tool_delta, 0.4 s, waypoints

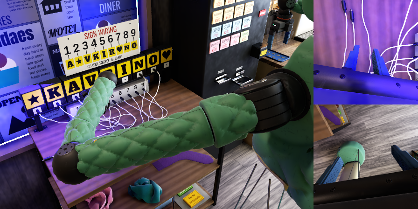R 595 562 1323, 0 100 0, 85 0 53, 110. L -312 792 1027, -40 91 -13, -31 0 95, 30. Base. Camera 928, -1 57 82, 100 2 0

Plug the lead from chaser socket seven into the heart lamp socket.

R500500500500500500500 L571429567513501472500
